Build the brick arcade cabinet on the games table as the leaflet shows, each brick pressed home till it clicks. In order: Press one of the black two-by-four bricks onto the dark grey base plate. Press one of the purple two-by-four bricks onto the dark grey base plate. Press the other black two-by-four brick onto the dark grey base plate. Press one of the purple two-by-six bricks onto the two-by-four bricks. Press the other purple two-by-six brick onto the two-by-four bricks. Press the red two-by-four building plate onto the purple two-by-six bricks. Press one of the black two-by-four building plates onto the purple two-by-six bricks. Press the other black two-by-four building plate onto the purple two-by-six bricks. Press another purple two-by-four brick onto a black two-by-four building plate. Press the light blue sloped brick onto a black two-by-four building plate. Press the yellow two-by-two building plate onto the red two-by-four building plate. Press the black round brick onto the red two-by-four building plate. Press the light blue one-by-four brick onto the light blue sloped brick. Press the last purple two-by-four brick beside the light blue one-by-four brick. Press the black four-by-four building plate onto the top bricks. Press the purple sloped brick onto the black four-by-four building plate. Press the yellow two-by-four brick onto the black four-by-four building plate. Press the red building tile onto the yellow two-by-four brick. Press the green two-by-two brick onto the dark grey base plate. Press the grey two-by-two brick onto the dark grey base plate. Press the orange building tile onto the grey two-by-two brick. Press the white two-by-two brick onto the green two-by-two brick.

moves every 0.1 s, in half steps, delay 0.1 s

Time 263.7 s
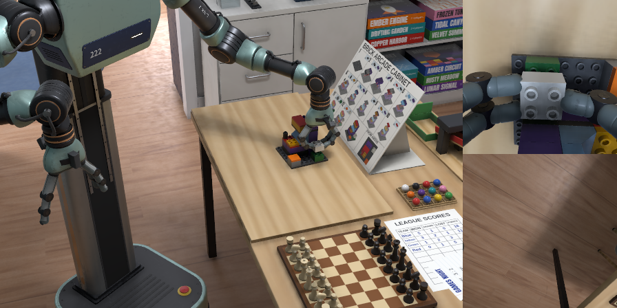C533 R413694514500600500563500578126t500425646i512574647m488574647e334646519 L562760665500600500406500466026t500523629i512480630m488480630e492685701

L497510500494502499500
L498512501
L498510501
L500508500
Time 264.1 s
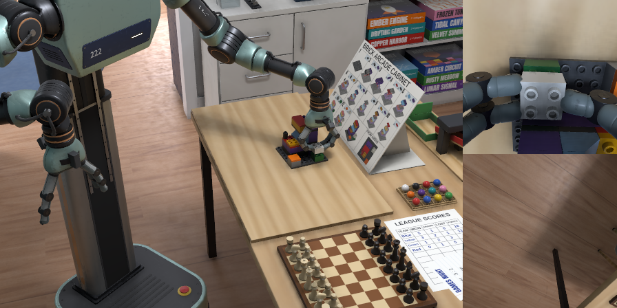C533 R413694514500600500563500578126t500425646i512574647m488574647e334646519 L562762665500600498406499467026t500523629i512480630m488480630e492686701

L497508500
L497508500
L498512501
L498516501
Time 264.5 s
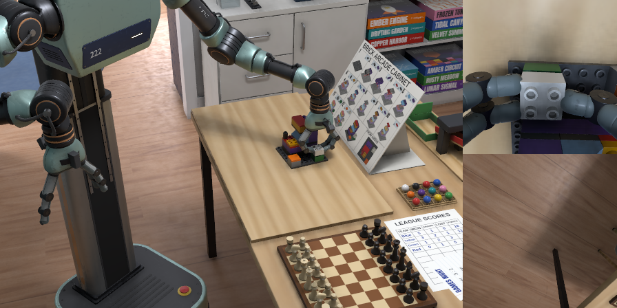C533 R413694514500600500563500578126t500425646i512574647m488574647e334646519 L562764665500600498406500467026t500523629i512480630m488480630e492686700

L497520502
L497520502
L497518502
L497512502
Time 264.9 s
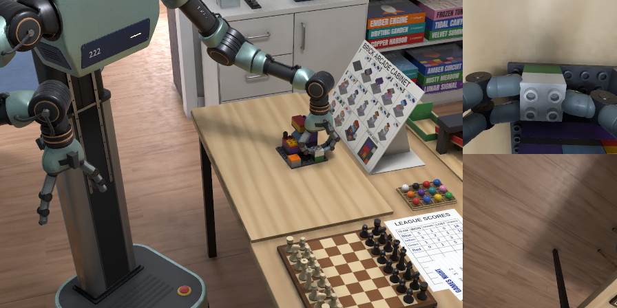C533 R412694514500600500563500578126t500425646i512574647m488574647e334646519 L562765665501600498406500467026t500524628i512481630m488481629e492686699

L497504502
L497498502
hold
hold
